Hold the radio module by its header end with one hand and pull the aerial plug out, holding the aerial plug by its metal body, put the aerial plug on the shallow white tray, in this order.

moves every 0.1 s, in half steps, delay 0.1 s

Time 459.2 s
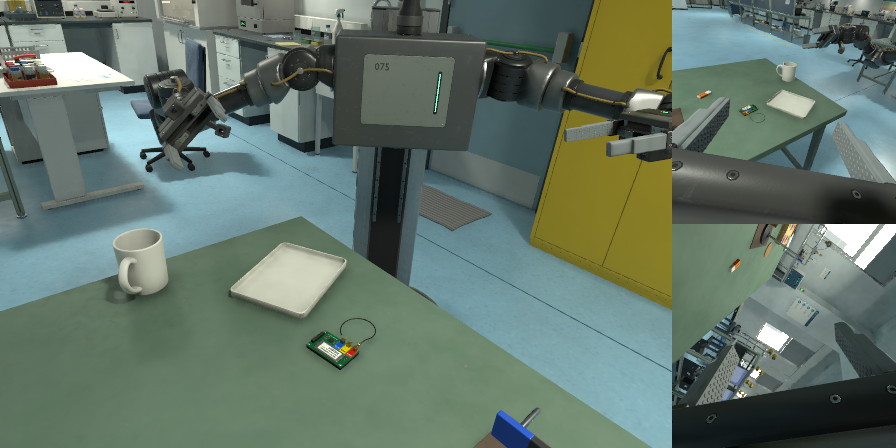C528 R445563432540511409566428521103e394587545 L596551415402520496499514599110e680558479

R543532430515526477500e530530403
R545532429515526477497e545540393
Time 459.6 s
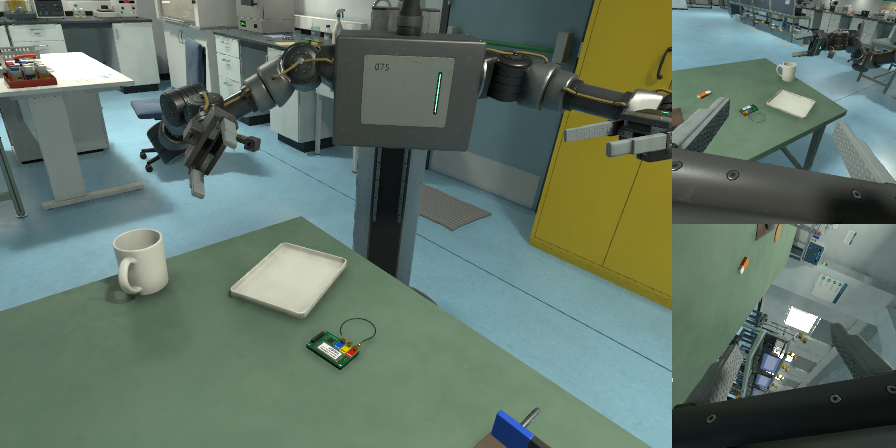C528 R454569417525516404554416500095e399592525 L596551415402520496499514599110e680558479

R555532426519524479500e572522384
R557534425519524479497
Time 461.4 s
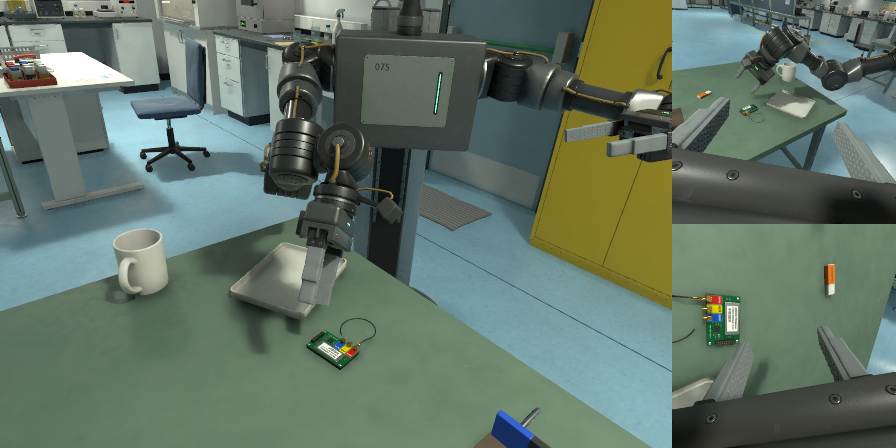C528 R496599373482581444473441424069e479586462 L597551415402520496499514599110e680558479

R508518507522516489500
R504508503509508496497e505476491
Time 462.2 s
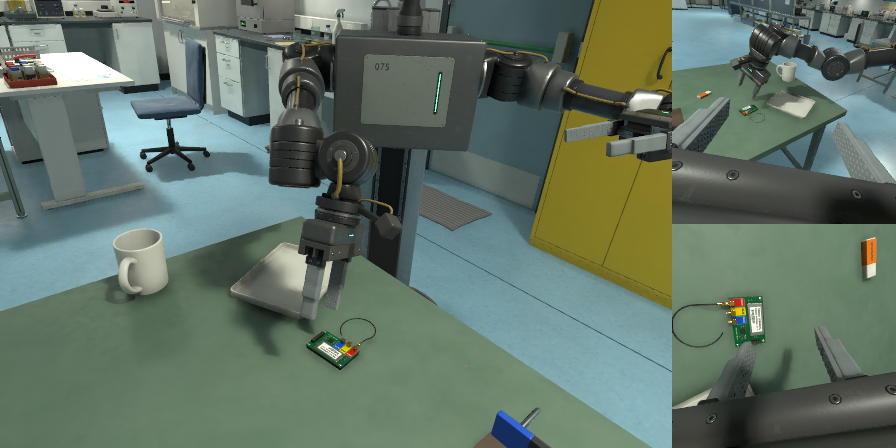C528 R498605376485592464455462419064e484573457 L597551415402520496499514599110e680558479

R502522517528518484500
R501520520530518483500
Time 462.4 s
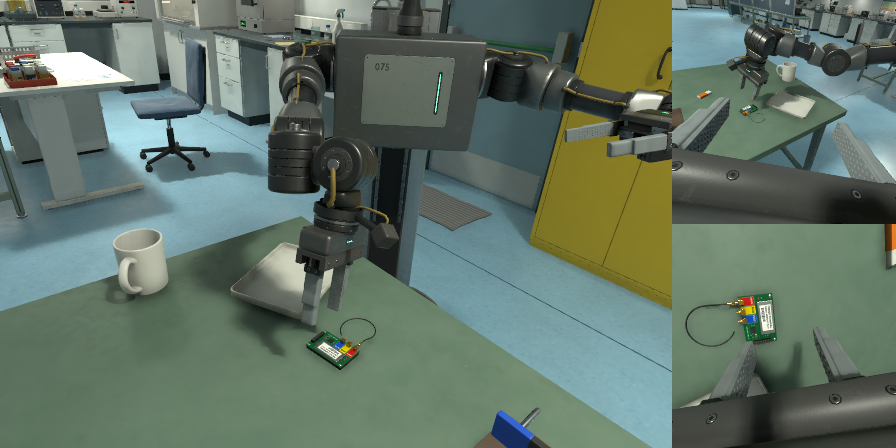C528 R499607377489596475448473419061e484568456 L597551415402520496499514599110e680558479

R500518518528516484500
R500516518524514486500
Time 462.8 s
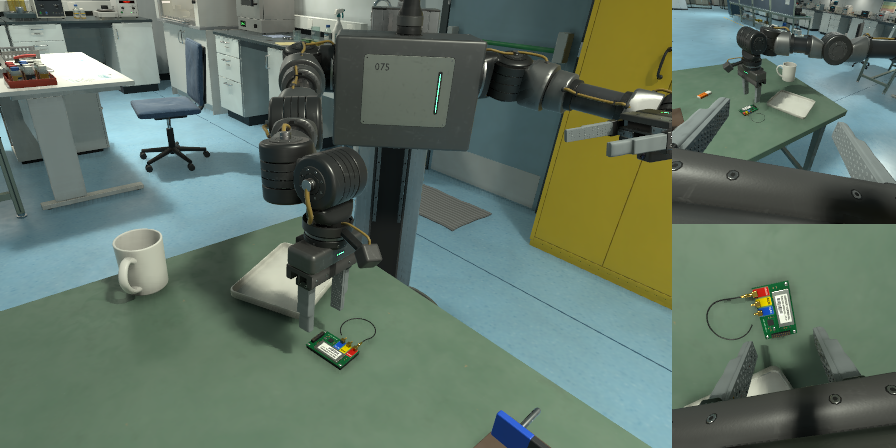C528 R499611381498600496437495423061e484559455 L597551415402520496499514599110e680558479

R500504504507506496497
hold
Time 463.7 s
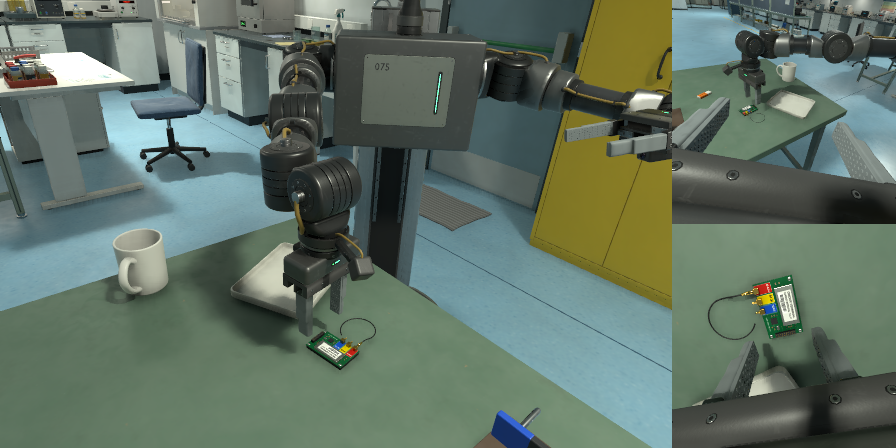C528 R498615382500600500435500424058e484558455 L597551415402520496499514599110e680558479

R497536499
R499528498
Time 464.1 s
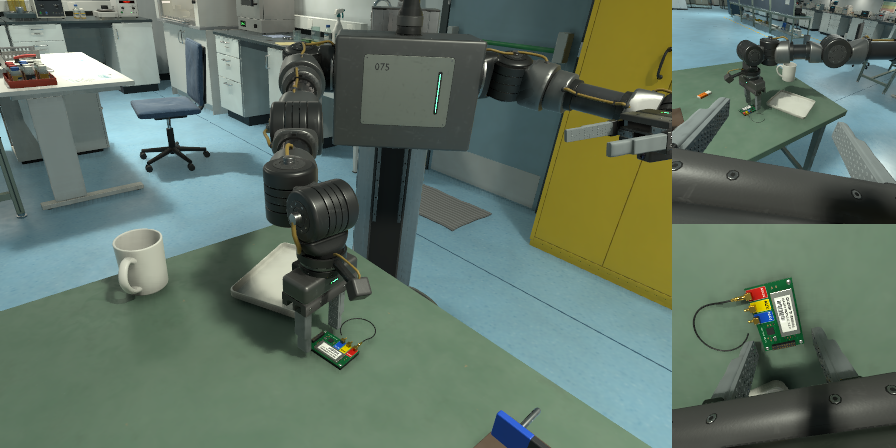C528 R498622382500600501435500424058e484561455 L597551415402520496499514599110e680558479

R500512500
hold
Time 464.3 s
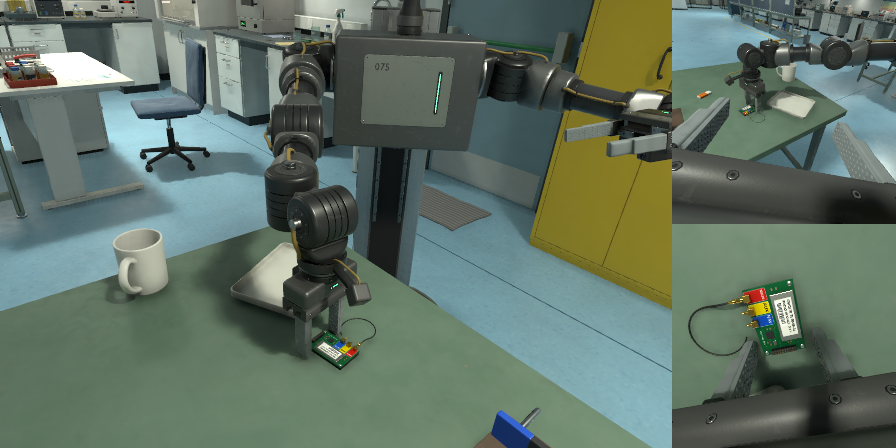C528 R498624382500600501435500424058e484563455 L597551415402520496499514599110e680558479

hold
R500500500500498500460
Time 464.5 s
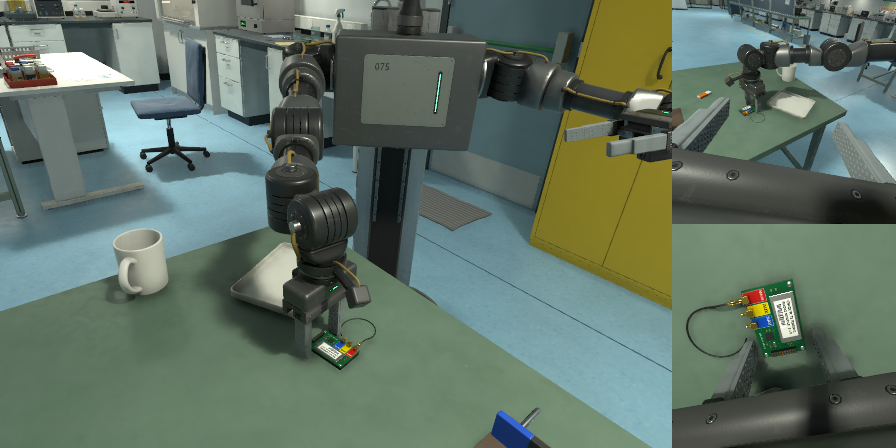C528 R498625382500600500435500424058e484564455 L597551415402520496499514599110e680558479

R500500500500498500460
R500500500498500501460
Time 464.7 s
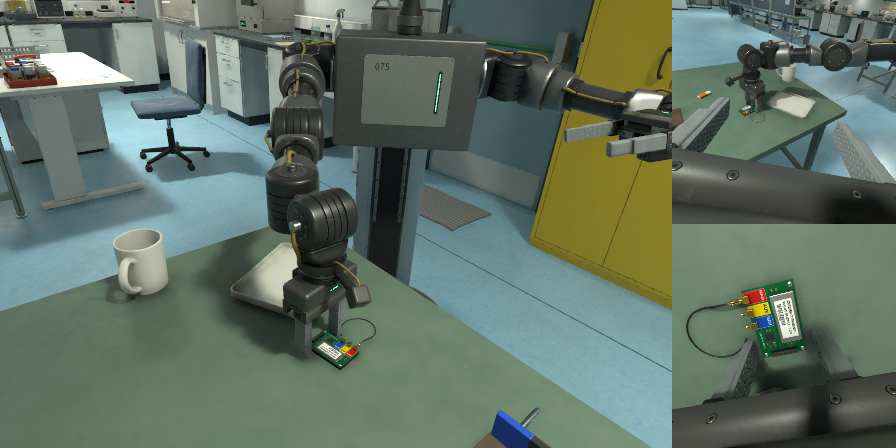C528 R498625382500600501435501424056e484564455 L597551415402520496499514599110e680558479

R500500500498500501460
R498502501500500500490
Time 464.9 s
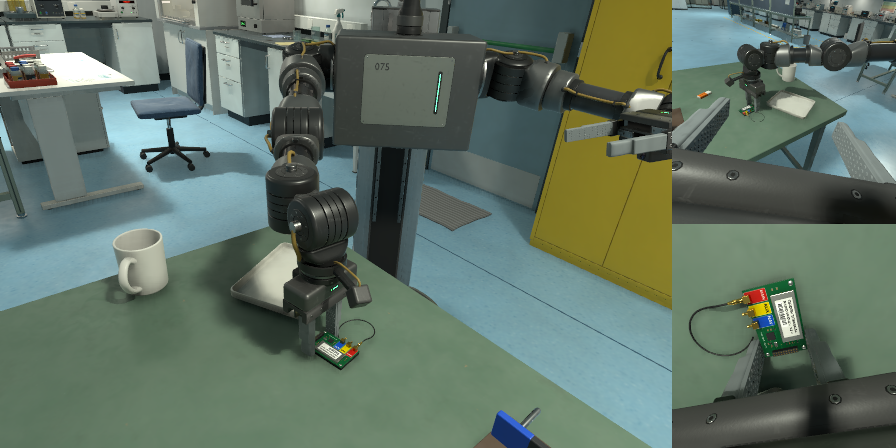C528 R498625382500600500435500424044e484564455 L597551415402520496499514599110e680558479

R498502501500500500490
R500502500500500500490
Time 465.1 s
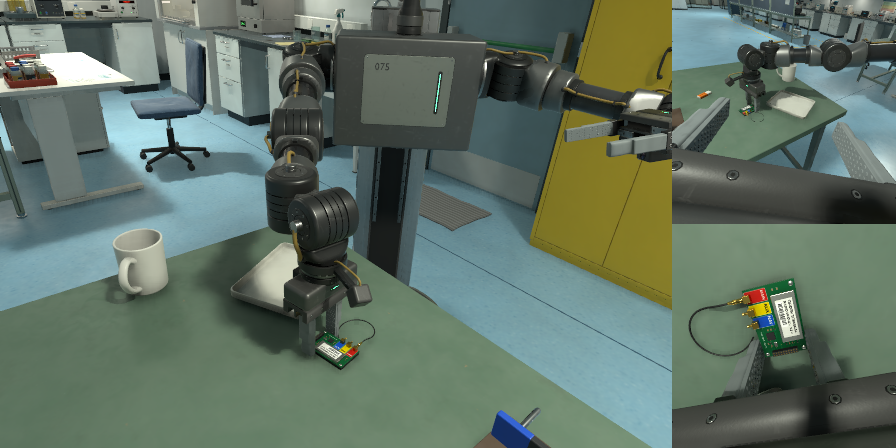C528 R498625382500600500435500424044e484564455 L597551415402520496499514599110e680558479

hold
hold
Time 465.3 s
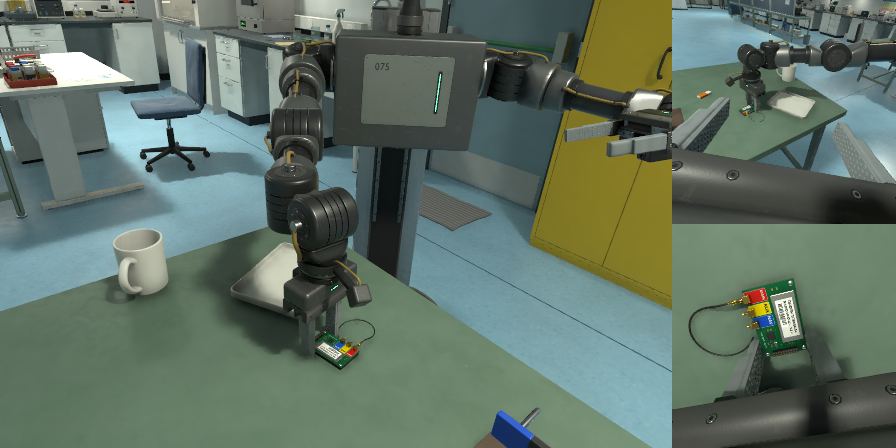C528 R498625382500600500435500424044e484564455 L597551415402520496499514599110e680558479

hold
hold
R500484500 L490504494504496498496
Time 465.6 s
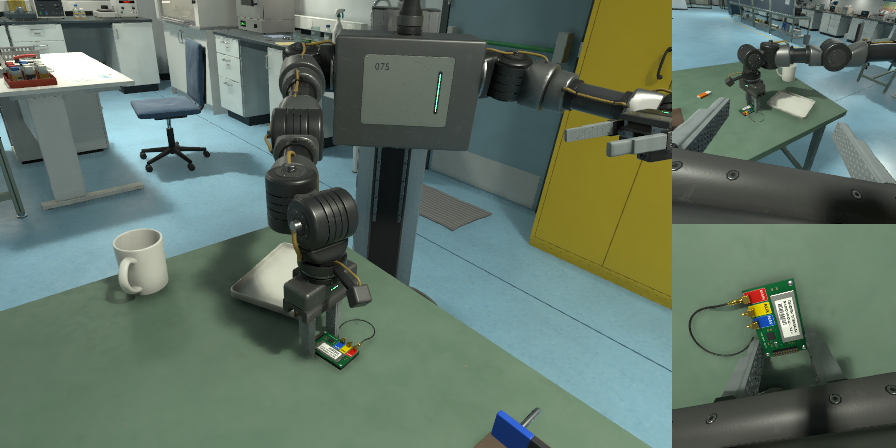C528 R498625382500600500435500424044e484564455 L597551415402520496499514599110e680558479

R502468499 L480512487509492496488
R508458494493496499500 L468520480513488491500
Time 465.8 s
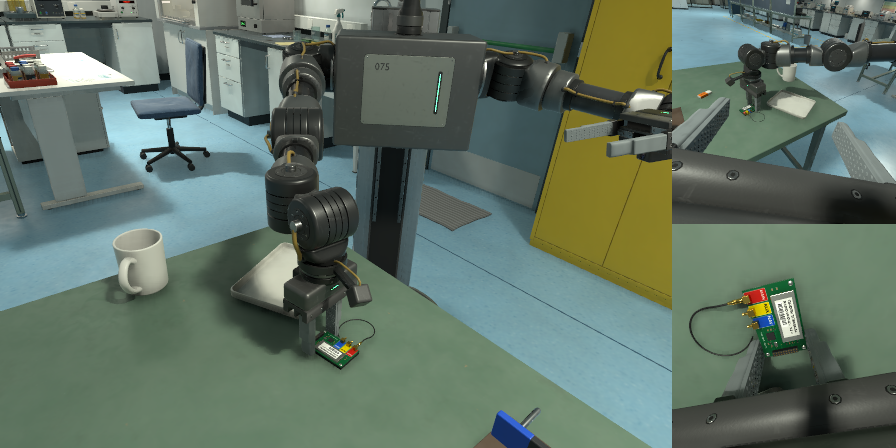C528 R498624382500600500435500424044e484564455 L596551415402520495498513599109e680558478

R517460489485490496500 L460526473519482488490
R522466482476486496500 L451530469522478485500
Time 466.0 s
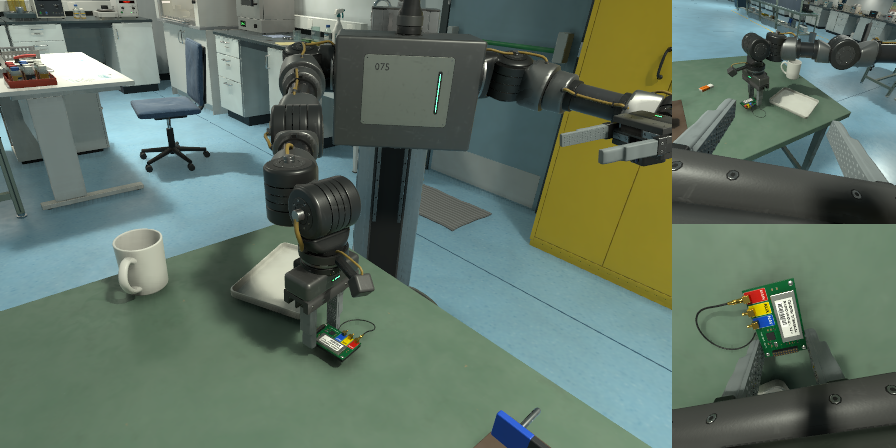C528 R499619381500600498436499423044e484563455 L593553413403523492494508599098e678559477

R526474480471484496500 L448534463523478484490
R530478480469482495500 L446536462525476483500
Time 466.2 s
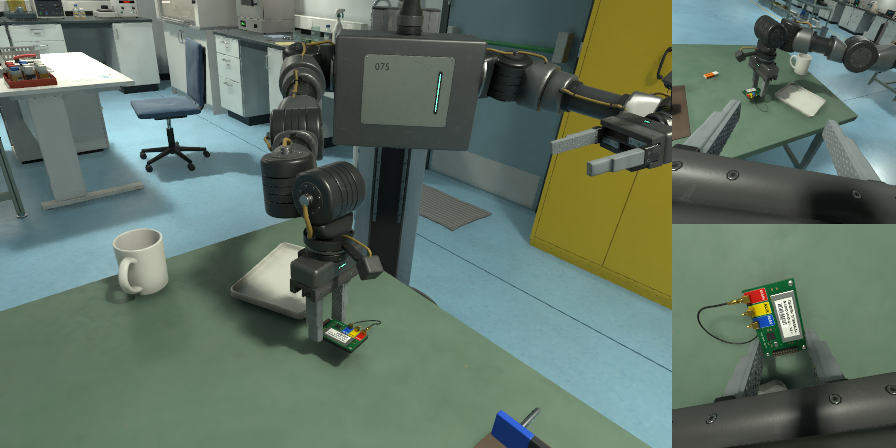C528 R501615379502599489440492420044e484565456 L588557409405529487487501599088e676559474

R530478480469480495500 L446538464526476485490
R532476480469480495500 L447534466526476485500
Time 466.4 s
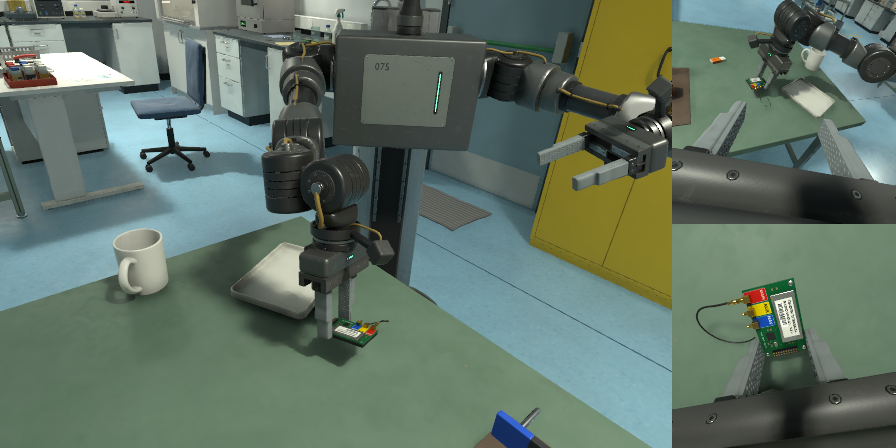C528 R504613377504597478445484418044e485571457 L582561405408536482478492597078e671559470

R531476478469480495500 L445536465525476483490
R531476478468480494500 L445536465525476483500
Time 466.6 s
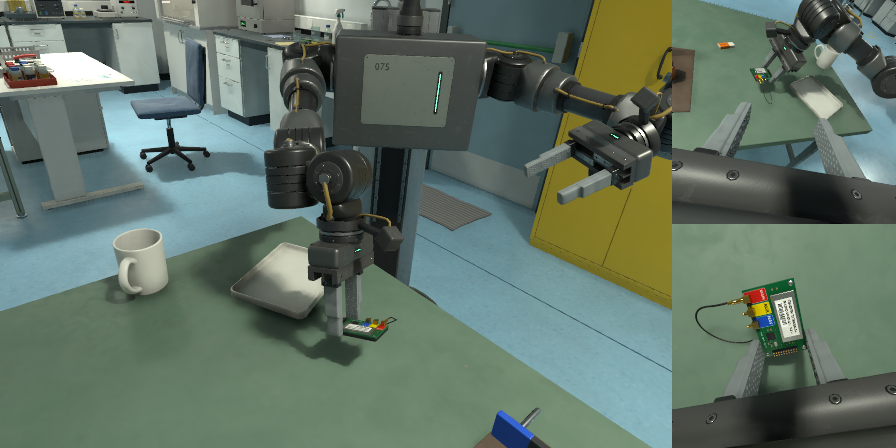C528 R508610375507594467451475416044e486575458 L576564401412543478469484594068e666558466

R532476480468482494500 L447536466525476483489
R531478482471482496500 L447536466525476483500
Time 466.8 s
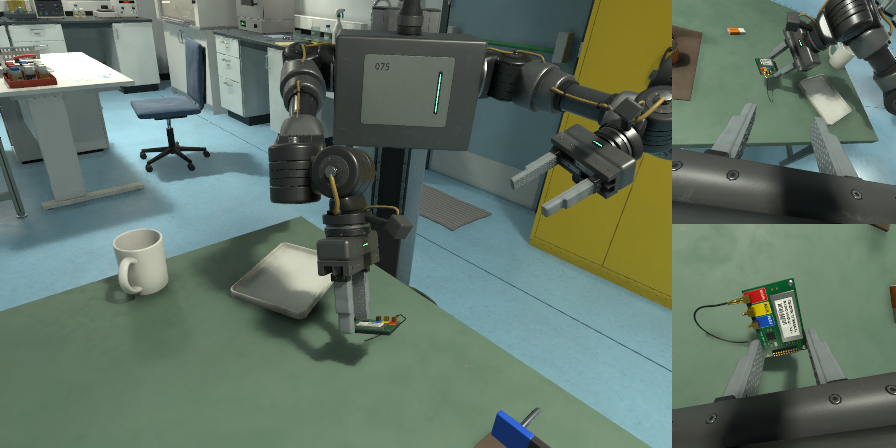C528 R511608373512590457457466416044e485579459 L570568398417550476460478589058e660557462

R526480485476484496500 L448536468523476484490
R519486488482488495500 L450534467523476484500
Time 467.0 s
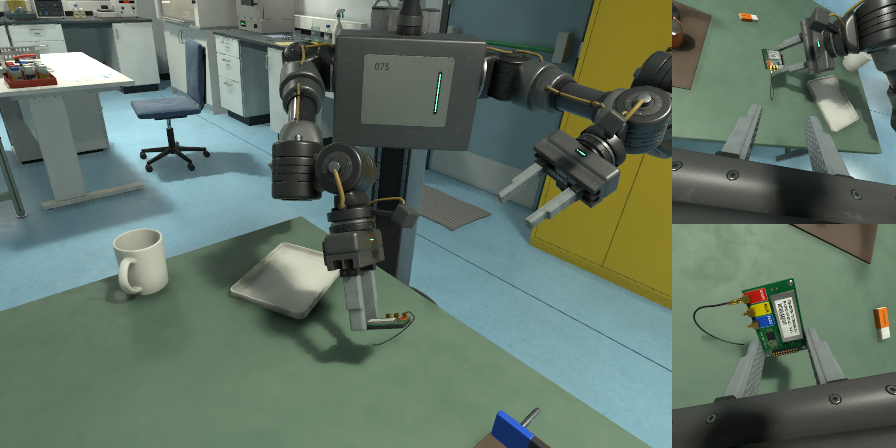C528 R515605371516584449462457418044e484582460 L565572394423558474451472583047e653554458

R513490494487492497500 L451536469525476483490
R507494496493496499500 L453534472525476483500e420460473
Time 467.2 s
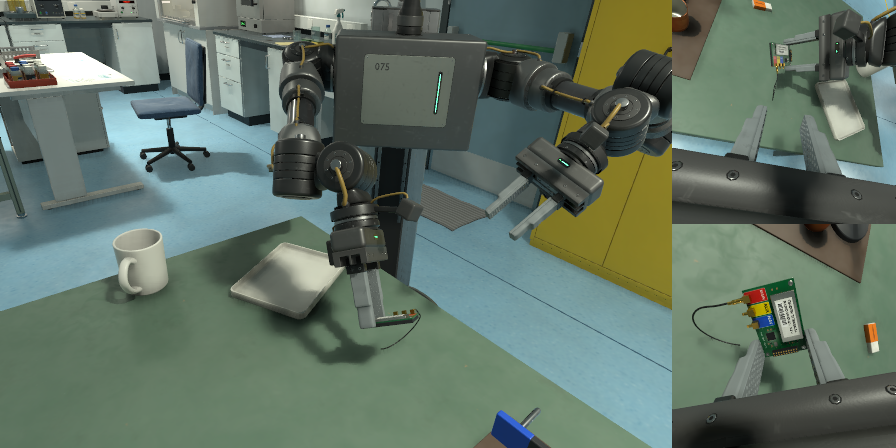C528 R517604369520580444465452419044e483584461 L559576390428564473443468576037e645552454

L455534473523476484495e418458478
L452538470520480486500
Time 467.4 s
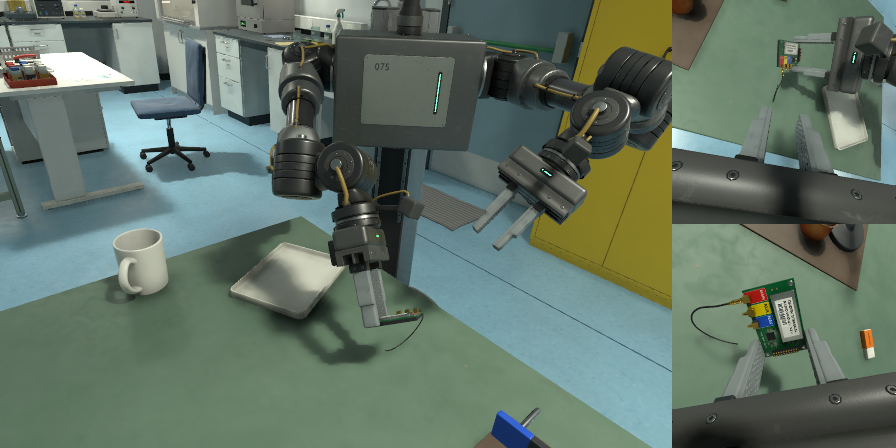C528 R518603369521579442466450420044e483585461 L554580387435571473435465567027e636548451

L445544469515486490500
L440550469508492494500
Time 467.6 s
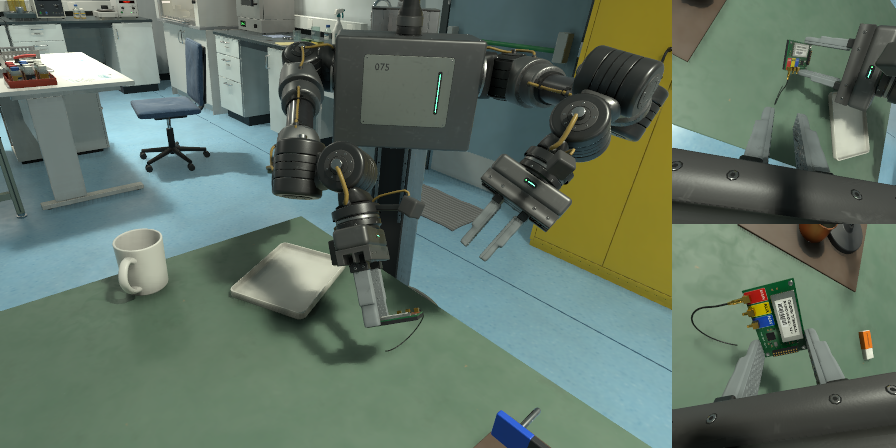C528 R518603369521578442466450420044e483585461 L549584384440576474428464559022e626544449

L443548470
L457540477
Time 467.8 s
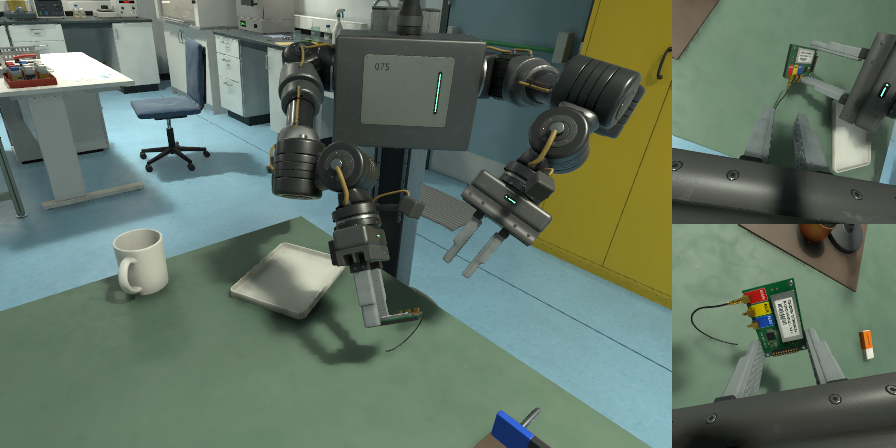C528 R518603369521579442466450420044e483585461 L543589381443579476425463555022e616543448

R501498502 L472528485
L488514493
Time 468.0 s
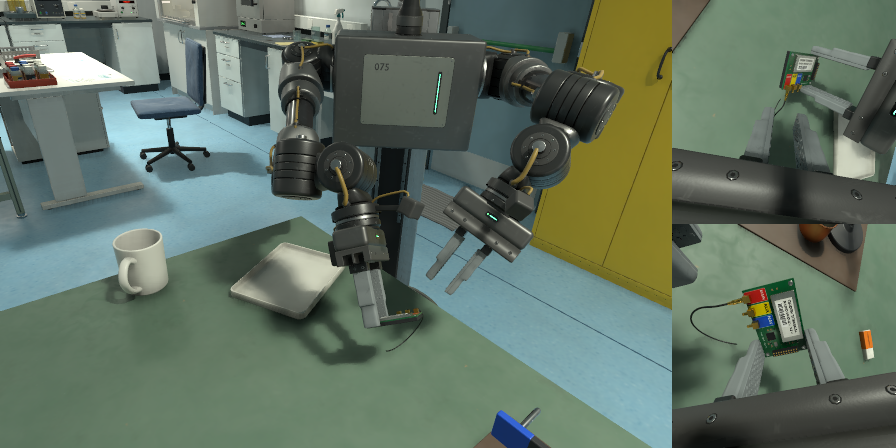C528 R518603369521579442466450420044e483585461 L538594378443579476425463555022e608544448

L495504498
hold
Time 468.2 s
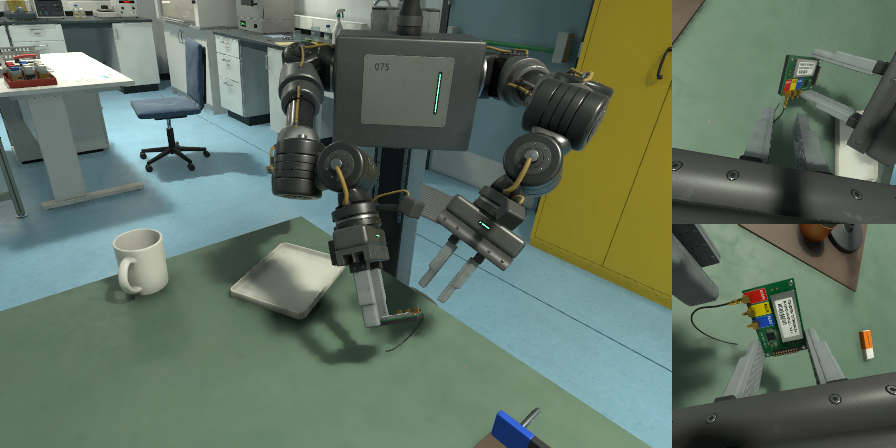C528 R518603369521579442466450420044e483585461 L536596377443579475425463555022e605545448

L500500500
hold
L494508496
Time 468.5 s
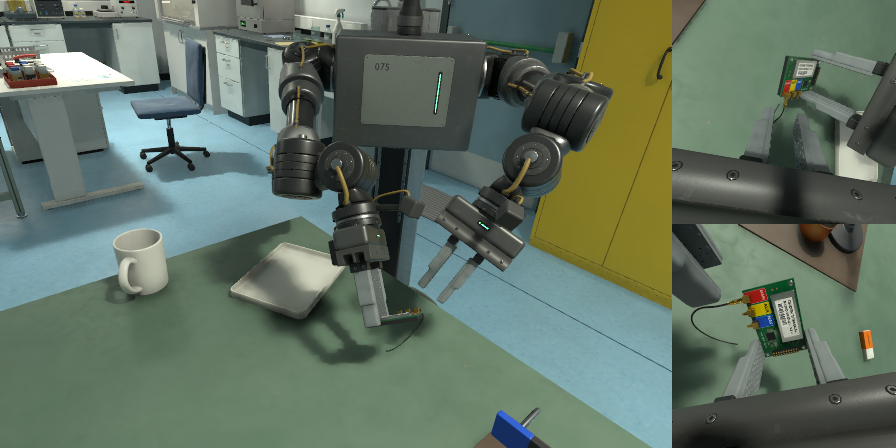C528 R518603369521579442466450420044e483585461 L536596377443579475425463555022e605545448

L487516495499500503500
L482520495
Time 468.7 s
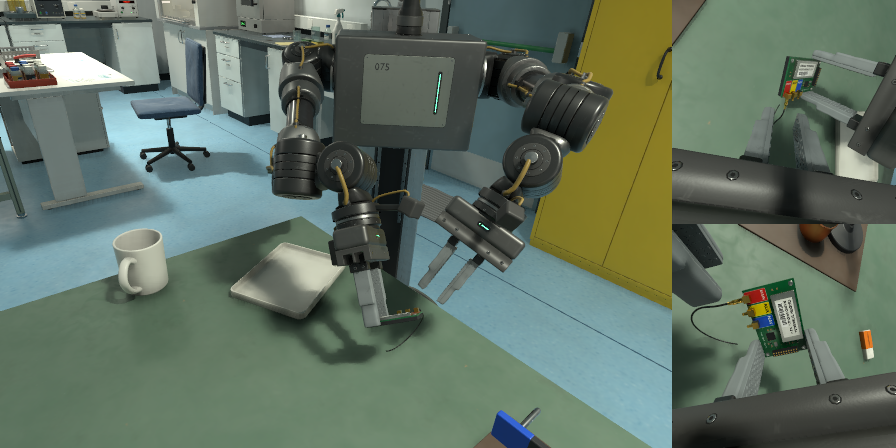C528 R518603369521579442466450420044e483585461 L536596377443579475425463555022e604545448

L485520492
L486520494
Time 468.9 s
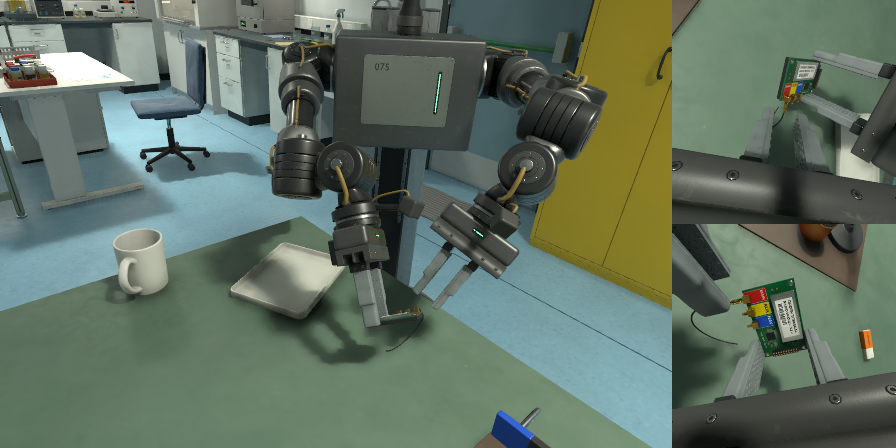C528 R518603369521579442466450420044e483585461 L534598376442578475426463555022e603546448

L487516495
hold
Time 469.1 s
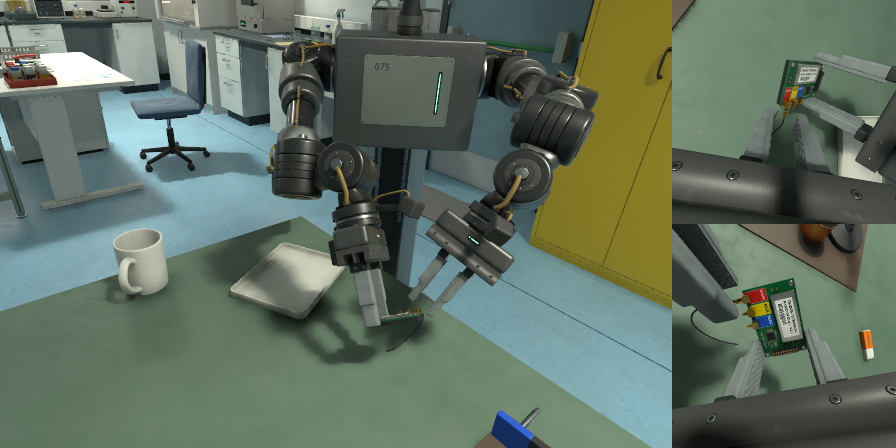C528 R518603369521579442466450420044e483585461 L532601375442578475426463555022e599547448

L499502498
hold
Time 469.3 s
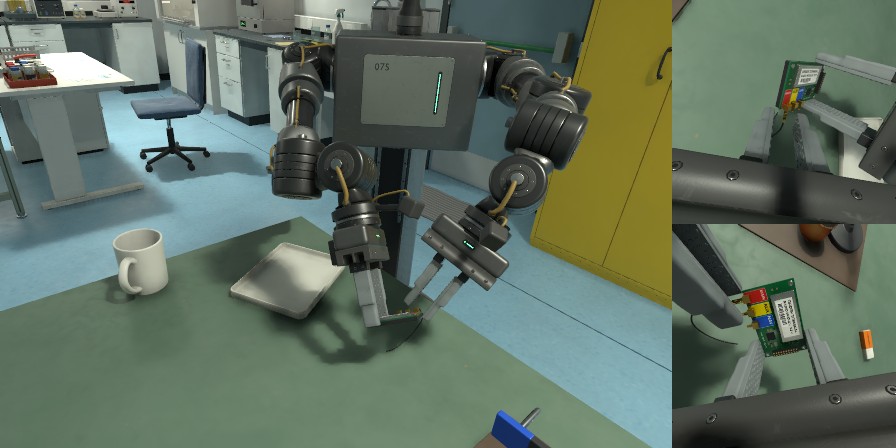C528 R518603369521579442466450420044e483585461 L531602375442578475426463555022e597547448

L500500500500498500478
hold
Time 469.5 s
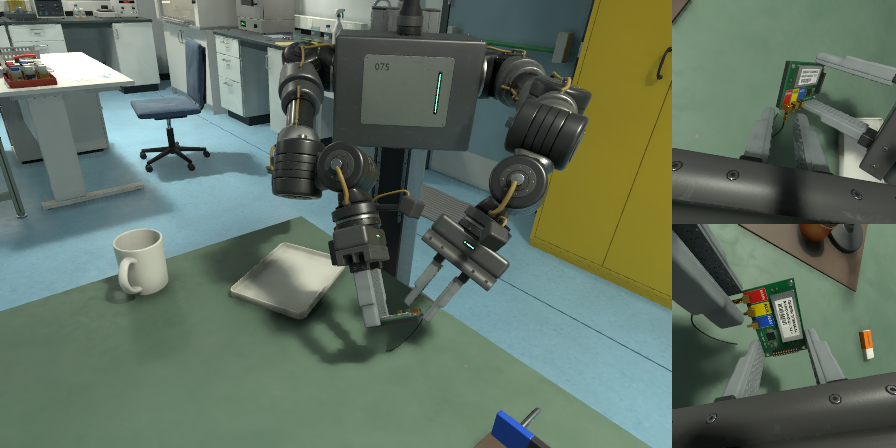C528 R518603369521579442466450420044e483585461 L532602375442578475426463555022e597547448

hold
hold
